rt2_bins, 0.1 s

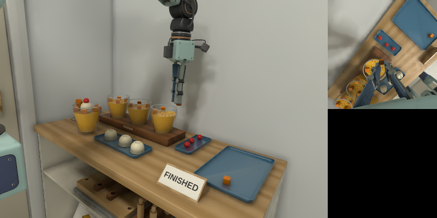R 580 -52 164, 0 0 -100, -56 -83 0, 15. Base. Camera -2 -445 298, 77 59 -25, 62 -78 6

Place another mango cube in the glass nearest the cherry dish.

0 131 135 128 128 128 118 231 128 128 128
